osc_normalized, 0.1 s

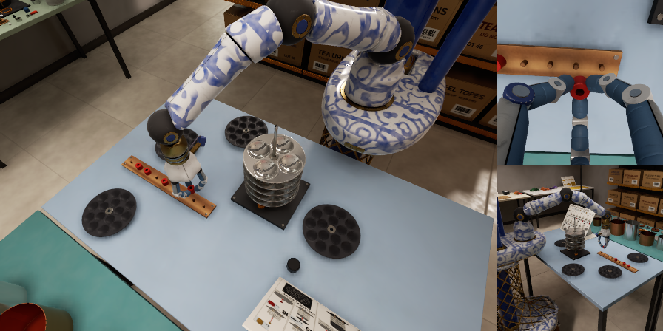R 571 -315 869, 0 0 -100, 46 89 0, 16, tips 0 -16 147, 13 8 147, -15 8 146. Base. Camera 798 46 1515, -48 -33 -82, -53 85 -3

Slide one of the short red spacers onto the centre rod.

[-0.033, 0.049, 0.140, 0.002, 0.001, 0.025, 1.00, 0.000, 0.011, -0.008, -0.007, -0.007, -0.004, 0.006, -0.003, -0.003, 0.000, 0.000, 0.000]
